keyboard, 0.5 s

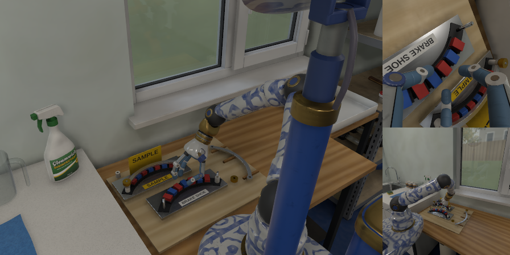R -22 822 925, -45 83 -33, -84 -27 48, 47, tips 0 -31 147, 27 16 146, -27 16 147. Base. Camera 905, 1 55 83, 100 -1 0

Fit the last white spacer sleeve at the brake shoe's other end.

> a78 r69 w24 i13 q14 l3 x11 thumb 0 6 -1 index -6 -3 -1 middle 7 -4 -1
